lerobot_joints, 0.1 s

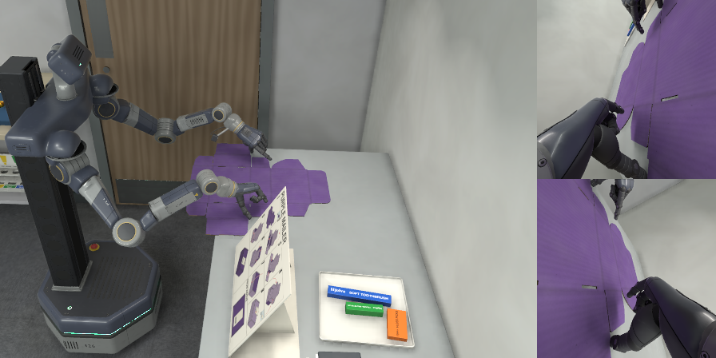R joints 32 62 -56 74 49 -53 -31, 701 -162 825, 50 -14 -85, 62 75 24, 51, tips 14 2 124, 15 92 125, 6 43 74, -10 40 66, -21 39 60. L joints 25 55 -37 72 42 -59 -42, 707 182 823, 49 14 -86, -63 74 -24, 74, tips 15 14 120, 15 -105 124, 6 -43 75, -10 -40 66, -21 -39 59. Torso joints 399. Base. Camera 711 -1566 2001, 2 80 -60, 100 1 4
{"right_j1.pos": 31.9, "right_j2.pos": 61.9, "right_j3.pos": -55.8, "right_j4.pos": 73.7, "right_j5.pos": 48.6, "right_j6.pos": -52.7, "right_j7.pos": -31.1, "right_grip.pos": 53, "right_thumb_x.pos": 14.5, "right_thumb_y.pos": 1.9, "right_thumb_z.pos": 124.2, "right_index_x.pos": 14.6, "right_index_y.pos": 92.0, "right_index_z.pos": 125.2, "right_middle_x.pos": 5.9, "right_middle_y.pos": 43.5, "right_middle_z.pos": 74.3, "right_ring_x.pos": -9.9, "right_ring_y.pos": 40.1, "right_ring_z.pos": 66.4, "right_little_x.pos": -21.3, "right_little_y.pos": 38.9, "right_little_z.pos": 59.8, "left_j1.pos": 25.4, "left_j2.pos": 55.1, "left_j3.pos": -37.3, "left_j4.pos": 71.6, "left_j5.pos": 42.3, "left_j6.pos": -59.2, "left_j7.pos": -42.1, "left_grip.pos": 77, "left_thumb_x.pos": 15.2, "left_thumb_y.pos": 14.5, "left_thumb_z.pos": 120.3, "left_index_x.pos": 15.1, "left_index_y.pos": -105.5, "left_index_z.pos": 123.7, "left_middle_x.pos": 6.1, "left_middle_y.pos": -43.4, "left_middle_z.pos": 74.6, "left_ring_x.pos": -9.8, "left_ring_y.pos": -40.1, "left_ring_z.pos": 65.9, "left_little_x.pos": -21.4, "left_little_y.pos": -39.3, "left_little_z.pos": 59.4, "t1.pos": 399.3, "forward.pos": 0.0, "left.pos": 0.0, "turn_left.pos": 0.0}

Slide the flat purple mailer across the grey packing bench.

{"right_j1.pos": 31.9, "right_j2.pos": 61.9, "right_j3.pos": -55.8, "right_j4.pos": 73.7, "right_j5.pos": 48.7, "right_j6.pos": -52.7, "right_j7.pos": -31.1, "right_grip.pos": 55, "right_thumb_x.pos": 27.4, "right_thumb_y.pos": 0.0, "right_thumb_z.pos": 124.1, "right_index_x.pos": 14.6, "right_index_y.pos": 92.2, "right_index_z.pos": 125.2, "right_middle_x.pos": 5.9, "right_middle_y.pos": 43.4, "right_middle_z.pos": 73.7, "right_ring_x.pos": -9.9, "right_ring_y.pos": 40.9, "right_ring_z.pos": 66.0, "right_little_x.pos": -20.6, "right_little_y.pos": 38.9, "right_little_z.pos": 59.8, "left_j1.pos": 25.4, "left_j2.pos": 55.2, "left_j3.pos": -37.3, "left_j4.pos": 71.6, "left_j5.pos": 42.3, "left_j6.pos": -59.3, "left_j7.pos": -42.0, "left_grip.pos": 76, "left_thumb_x.pos": 18.6, "left_thumb_y.pos": 13.3, "left_thumb_z.pos": 120.8, "left_index_x.pos": 14.9, "left_index_y.pos": -105.7, "left_index_z.pos": 124.2, "left_middle_x.pos": 6.1, "left_middle_y.pos": -43.0, "left_middle_z.pos": 74.2, "left_ring_x.pos": -9.9, "left_ring_y.pos": -40.2, "left_ring_z.pos": 65.9, "left_little_x.pos": -21.2, "left_little_y.pos": -39.4, "left_little_z.pos": 59.4, "t1.pos": 398.9, "forward.pos": -0.1, "left.pos": 0.1, "turn_left.pos": 0.0}
